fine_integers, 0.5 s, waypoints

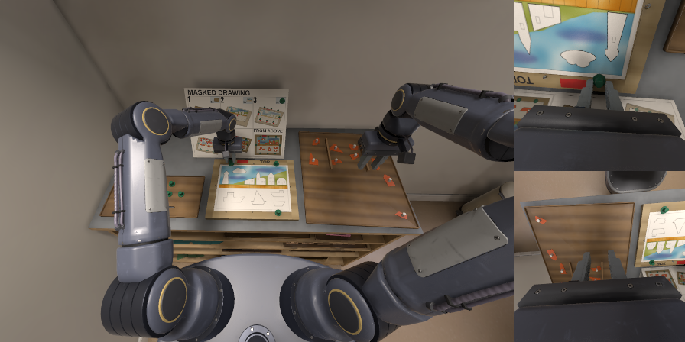R 402 -328 272, 0 0 -100, 0 100 0, 30. L 591 115 48, 0 0 -100, 2 100 0, 21. Base. Head 0 56. Camera 45 -1 770, 56 0 -83, 0 -100 0
40155,-32801,27192,29,-31403,-32,3000,59054,11466,4832,297,31392,17,2099,0,0,0,8,9759

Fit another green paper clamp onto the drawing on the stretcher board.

40145,-32730,27215,68,-31409,-23,3000,53824,18450,7403,346,31439,59,2099,-9,74,3,21,9758
